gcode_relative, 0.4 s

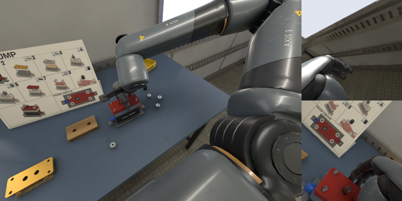R 450 -110 919, -1 0 -100, 100 3 -1, 56, tips 17 11 124, 27 83 125, 6 83 125, -13 40 66. L 312 566 1011, 0 1 -100, -70 -71 -1, 96, tips 17 13 122, 29 -106 123, 6 -107 125, -18 -107 121. Base. Camera 117 -41 1284, 57 -35 -74, -52 -85 0

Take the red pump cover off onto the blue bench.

T1 G91 G1 X0.0 Y0.0 Z0.0 A0.0 B0.0 C0.0 S37.8
T1 M100 (thumb) 1.8 21.8 -5.0
T1 M100 (index) -1.0 -11.6 -2.2
T1 M100 (middle) 0.0 -10.8 -2.8
T1 M100 (ring) -0.1 0.1 -4.8
